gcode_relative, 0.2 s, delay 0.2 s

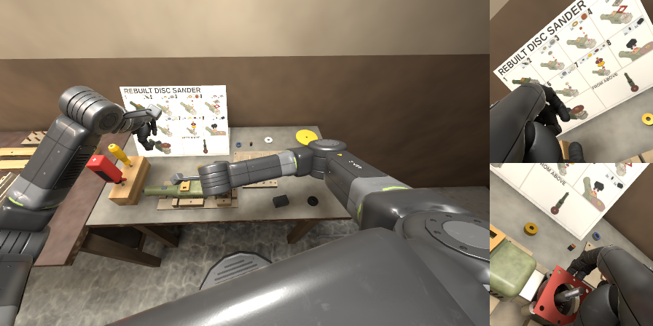R 385 -30 94, -2 0 -100, 96 -27 -2, 67, tips 15 4 124, 24 87 126, 6 87 125, -10 40 63, -22 39 56. L 517 141 235, 0 0 -100, -98 18 0, 17, tips 17 -24 106, 17 -69 107, 6 -44 74, -10 -40 66, -22 -40 59. Base. Head -17 53. Camera 65 -21 641, 56 -18 -81, -30 -95 0

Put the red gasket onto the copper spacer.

T1 G91 G1 X1.6 Y-0.7 Z-9.8 A0.5 B-0.3 C0.2 S63.6
